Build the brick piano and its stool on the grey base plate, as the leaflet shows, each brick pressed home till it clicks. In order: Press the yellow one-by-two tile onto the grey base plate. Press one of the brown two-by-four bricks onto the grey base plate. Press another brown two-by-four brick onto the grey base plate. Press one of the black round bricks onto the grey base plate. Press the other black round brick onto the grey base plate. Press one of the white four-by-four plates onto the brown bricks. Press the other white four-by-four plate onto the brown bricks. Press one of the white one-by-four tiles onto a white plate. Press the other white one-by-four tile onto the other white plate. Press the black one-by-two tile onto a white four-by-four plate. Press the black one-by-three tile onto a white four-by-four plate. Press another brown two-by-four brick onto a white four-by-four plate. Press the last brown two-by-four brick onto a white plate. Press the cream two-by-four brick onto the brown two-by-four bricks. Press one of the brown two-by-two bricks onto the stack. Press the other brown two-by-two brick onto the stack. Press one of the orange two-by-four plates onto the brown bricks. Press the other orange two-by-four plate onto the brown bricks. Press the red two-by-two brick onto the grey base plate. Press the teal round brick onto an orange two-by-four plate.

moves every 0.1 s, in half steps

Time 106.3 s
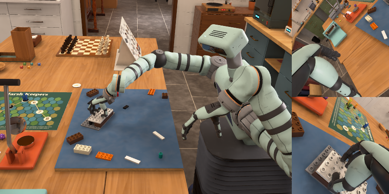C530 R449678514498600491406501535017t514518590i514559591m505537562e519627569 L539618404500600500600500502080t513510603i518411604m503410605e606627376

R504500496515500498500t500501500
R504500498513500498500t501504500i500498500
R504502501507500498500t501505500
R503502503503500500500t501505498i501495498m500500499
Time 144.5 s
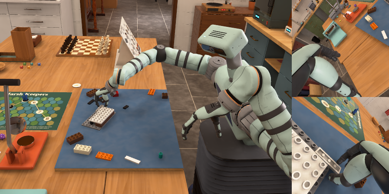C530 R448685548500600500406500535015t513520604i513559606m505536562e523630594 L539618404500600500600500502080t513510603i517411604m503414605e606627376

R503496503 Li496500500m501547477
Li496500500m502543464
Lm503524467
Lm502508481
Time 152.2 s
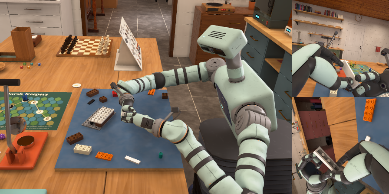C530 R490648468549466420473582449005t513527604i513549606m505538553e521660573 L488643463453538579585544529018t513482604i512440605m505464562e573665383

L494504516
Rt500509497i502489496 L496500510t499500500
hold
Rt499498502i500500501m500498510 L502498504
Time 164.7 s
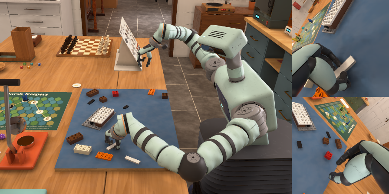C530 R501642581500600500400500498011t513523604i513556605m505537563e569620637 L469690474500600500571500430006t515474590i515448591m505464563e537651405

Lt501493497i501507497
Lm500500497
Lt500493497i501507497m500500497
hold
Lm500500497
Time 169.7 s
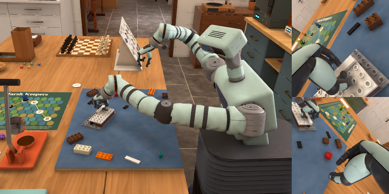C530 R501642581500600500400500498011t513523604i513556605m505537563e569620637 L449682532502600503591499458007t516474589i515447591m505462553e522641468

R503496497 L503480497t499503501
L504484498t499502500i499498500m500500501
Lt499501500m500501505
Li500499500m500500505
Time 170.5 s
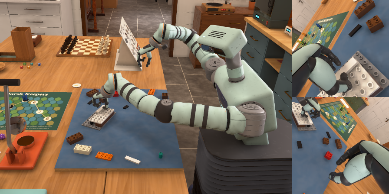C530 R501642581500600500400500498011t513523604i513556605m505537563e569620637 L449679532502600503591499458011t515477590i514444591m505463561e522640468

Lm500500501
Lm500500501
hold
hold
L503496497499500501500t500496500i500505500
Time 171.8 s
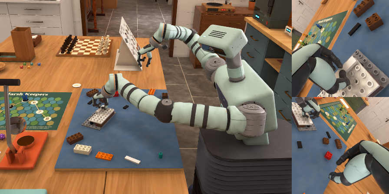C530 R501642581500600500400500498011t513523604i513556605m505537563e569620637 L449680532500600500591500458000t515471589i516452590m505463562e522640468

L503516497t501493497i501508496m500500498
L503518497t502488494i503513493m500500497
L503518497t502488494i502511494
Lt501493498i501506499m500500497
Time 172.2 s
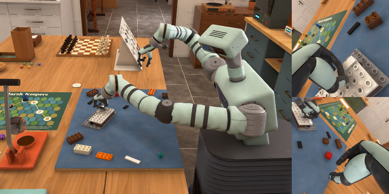C530 R501642581500600500400500498011t513523604i513556605m505537563e569620637 L449682532500600501591500458000t515466587i517457587m505463560e522641469

Lt501495499i501504500
L503508497t500496500i500503501m500500497
L503502497t500497500i500502501
L503496497t500498500i499501501m500500497
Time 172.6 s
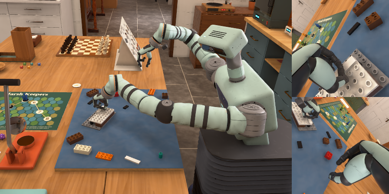C530 R501642581500600500400500498011t513523604i513556605m505537563e569620637 L449681532500600500590500457000t515467588i517458588m505463556e522641469

L503490497t500499501i499499502
L503480497t500500501i499498502m500500498
L505474497t500503502i499495502m500500505
L507480498i499496502
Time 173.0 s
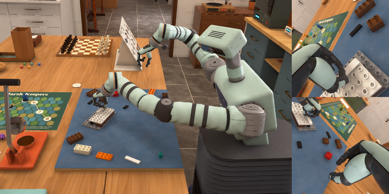C530 R501642581500600500400500498011t513523604i513556605m505537563e569620637 L449679532500600500591500458000t515467589i516455590m505463555e522639468

hold
hold
L503498497m500500502
L504494496
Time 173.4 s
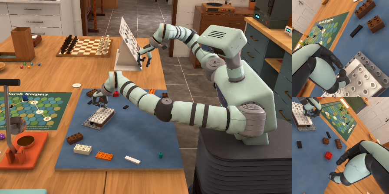C530 R501642581500600500400500498011t513523604i513556605m505537563e569620637 L449678532500600500590500457000t515469590i515452592m505463561e522639469

L505476497m500500502e502484507
L505456494
L514438475
L523426456
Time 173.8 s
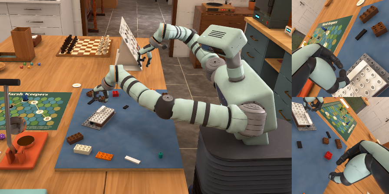C530 R501642581500600500400500498011t513523604i513556605m505537563e569620637 L451667529500600500591500458000t515470590i515452592m505463562e522634465

L529424440
L533424430
L535424427
L535426427
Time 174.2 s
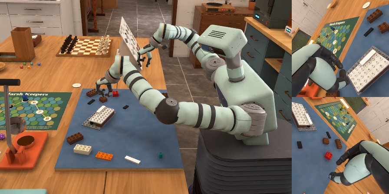C530 R501642581500600500400500498011t513523604i513556605m505537563e569620637 L457651514499600500591501458000t515470590i515452592m505463562e521627448

L535428427e515462435
L537430426
L537430423
L537430423
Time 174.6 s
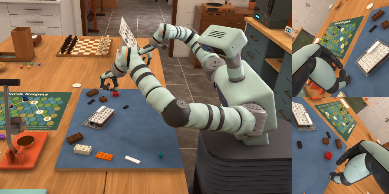C530 R501642581500600500400500498011t513523604i513556605m505537563e569620637 L465636498499600500591501458000t515470590i515452592m505463562e526619432

L537432423
L537432423
L537432423
L537432423
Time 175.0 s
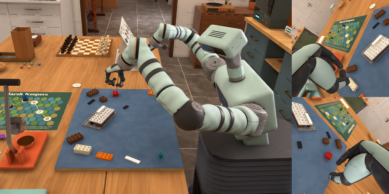C530 R501642581500600500400500498011t513523604i513556605m505537563e569620637 L473622481500600500591501457000t515470590i515452592m505463562e533612420

L537432423
L537434423
L537436426
L534440431
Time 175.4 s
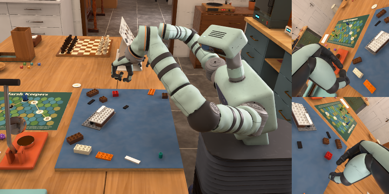C530 R501642581500600500400500498011t513523604i513556605m505537563e569620637 L480608465500600500590500457000t515470590i515452592m505463562e541607411

L528450442
L522464458
L513480477
hold
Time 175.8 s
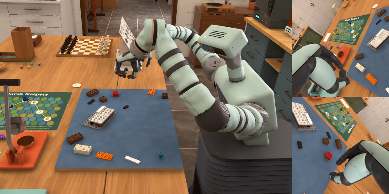C530 R501642580500600500400500498011t513523604i513556605m505537563e569620637 L484602457500600500590500457000t515470590i515452592m505463562e546604407

L503496500500498500500
hold
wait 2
L501498499
Ri499502501
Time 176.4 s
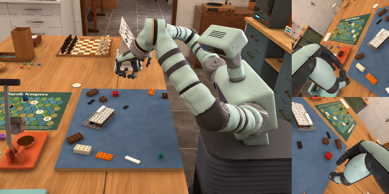C530 R501642581500600500400500498011t513523604i513556605m505537563e569620637 L484602457500600500591500458000t515470590i515452592m505463562e546604407

Rt500493502i499510502
Rt499481502i499520502
Rt500472500i500527499
Rt501474497i501523496
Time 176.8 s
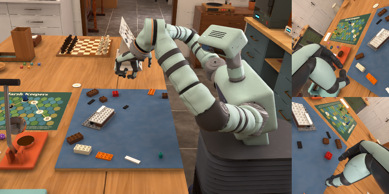C530 R501642581500600500400500498038t512506607i512576607m505537563e569620637 L484602457500600500591500458000t515470590i515452592m505463562e546604407

Rt501483497
Rt500492498
hold
hold
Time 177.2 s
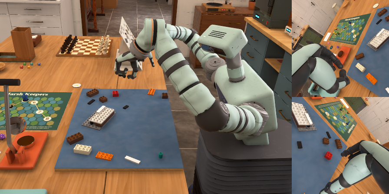C530 R501642581500600500400500498059t513490603i513585605m505537563e569620637 L484602457500600500591500458000t515470590i515452592m505463562e546604407

R500500482500496500500t500506501i500495499
R499504459500490500500t500510499i500489492
R496508435499486501500t500512494i500488490
R495512418499482501500t500513488i500490487
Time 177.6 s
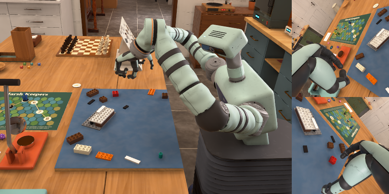C530 R500643572500600500400500491043t513500603i513574599m505537563e562622635 L484602457500600500591500458000t515470590i515452592m505463562e546604407

R493514408500478500500t500511488i500490492
R493516403500476500500t501511492i501490496e415530451
R494516401499476501500t501511496i501491499e419530444
R494516401499476501500t501509499i501495500e426526439
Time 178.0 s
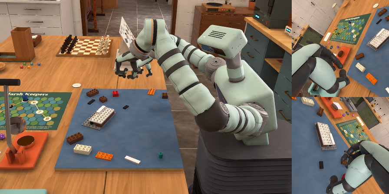C530 R498648551500600500403500474023t514514591i514562591m505537563e544627624 L484602457500600500591500458000t515470590i515452592m505463562e546604407

R494516401499476501500t500504499i500497500e431524433
R493516403500478500500e436526430
R494516404499478501500
R496518402499476501500t500501500
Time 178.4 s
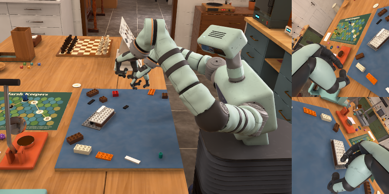C530 R496652529500600501410501457018t514518590i514559591m505537563e530631609 L484602457500600500591500458000t515470590i515452592m505463562e546604407

R493518403499476501500t500499500i500499500
R492518404497476500500t500501500i501496499m500500499
R493520405497476500500i500499500m500499500
R493520405499478501500t500503499i500498499m500500499e473538417
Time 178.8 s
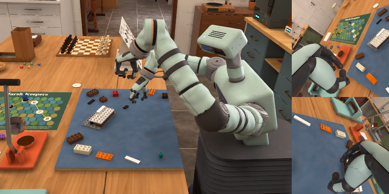C530 R494657507501600501419501441016t514519590i514557591m505537562e521636591 L484602457500600500591500458000t515470590i515452592m505463562e546604407

R493520405499478501500t500501500i499502500m500500501
R492522404497476503500m499500500
R492520404497476503500m500500501
R493522405497478500500i500501501
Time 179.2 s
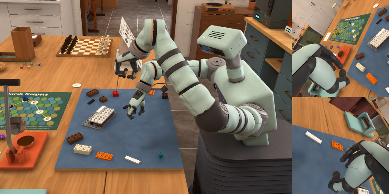C530 R492662485500600501431501428015t514520590i514559591m505537563e518642571 L484602457500600500591500458000t515470590i515452592m505463562e546604407

R495524407497478500500
R493526408497478503500
R491530408497478503500m500500499
R491536414497480503500
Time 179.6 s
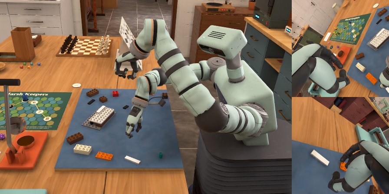C530 R491669463501600501444501417016t514520590i514559592m505537563e520645551 L484602457500600500591500458000t515470590i515452592m505463562e546604407

R495546437497484503500
R496554462496490502500
R496550486497496500500
R497538500
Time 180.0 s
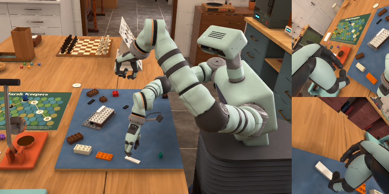C530 R490679453500600501452501412015t514520590i514559592m505537562e523651542 L484602457500600500591500458000t515470590i515452592m505463562e546604407

R499520504
hold
hold
hold
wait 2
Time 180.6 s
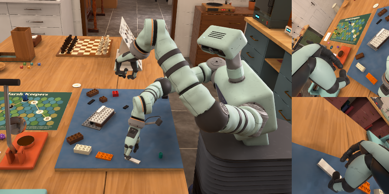C530 R489683453500600500452500412015t514520590i514559592m505537562e524653542 L484602457500600500591500458000t515470590i515452592m505463562e546604407

R500496506
hold
hold
hold
R503506503
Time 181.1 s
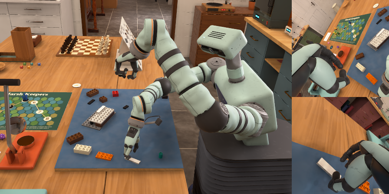C530 R489683454500600500452500412015t514520590i514559592m505537562e523653543 L484602457500600500591500458000t515470590i515452592m505463562e546604407

R506516502
R506518502
R503518503499500501500
R503516503
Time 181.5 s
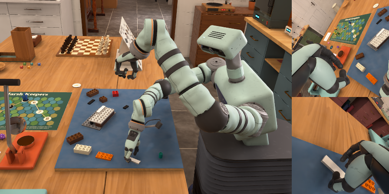C530 R489688454500600500452500412015t514520590i514559592m505537562e524656543 L484602457500600500591500458000t515470590i515452592m505463562e546604407

R503514503
R503510503
R501506501
R501502501
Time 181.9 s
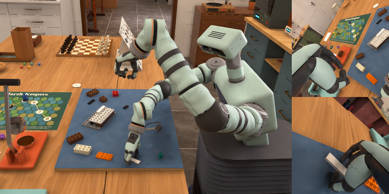C530 R489690454500600500452499412015t514520590i514559591m505537562e524657543 L484602457500600500591500458000t515470590i515452592m505463562e546604407

R503502503
hold
hold
Rt501505501i500496501
hold
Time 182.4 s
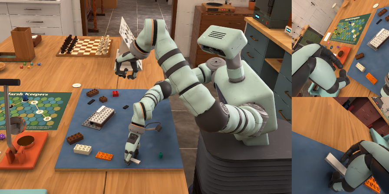C530 R489690453499600499452499413014t514521591i514558591m505537562e524658543 L484602457500600500591500458000t515470590i515452592m505463562e546604407

Rt501504500
Rt501503500i501495500
hold
hold
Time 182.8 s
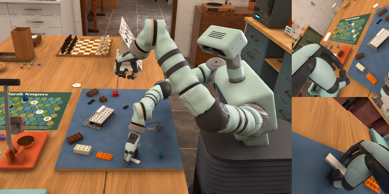C530 R489690453500600499452499413009t515525591i515555591m505537562e524657543 L484602457500600500591500458000t515470590i515452592m505463562e546604407

Rt500502500i500495500
Rt500502500
Rt500502500i500496501
Rt500503500i500496501
Rt500499500i500497500
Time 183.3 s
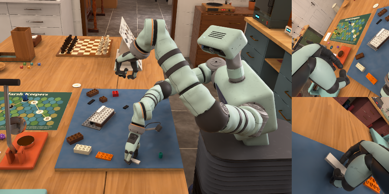C530 R489690453500600499452499413005t514526591i515552592m505537562e524657543 L484602457500600500591500458000t515470590i515452592m505463562e546604407

Rt500501499i500498499
Rt501504497i501495497m500500498
Rt501507497i502493497m500500497
Ri501493497
Rm500500497
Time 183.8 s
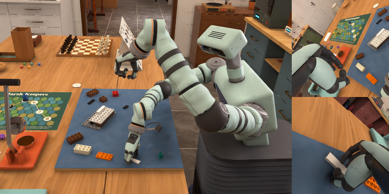C530 R489691454500600499452499413005t515527590i516551590m505537559e524658543 L484602457500600500591500458000t515470590i515452592m505463562e546604407

hold
Rt501507497m500500497
R503498503
R503494503
